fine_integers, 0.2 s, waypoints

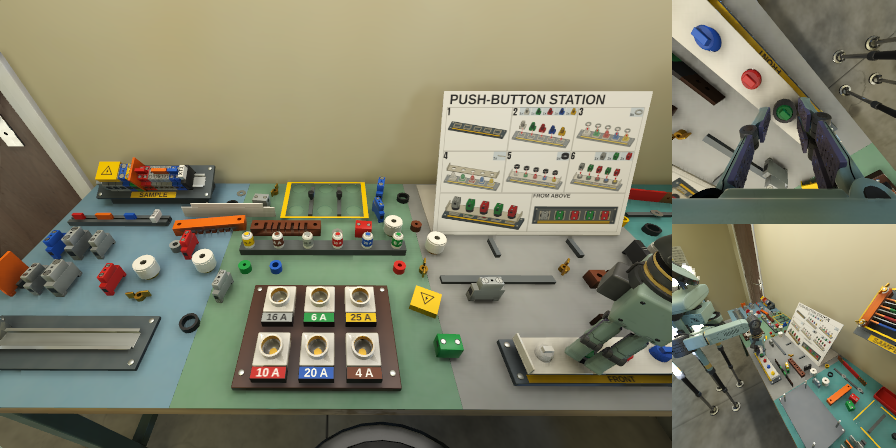R 549 -239 64, 0 1 -100, -92 39 0, 35. Base. Camera 233 31 483, 67 27 -69, 38 -93 0
54913,-23868,6401,-17402,26120,84,3481,0,0,0

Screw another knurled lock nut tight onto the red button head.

55519,-20011,11602,-19121,24891,85,4281,-19,50,1
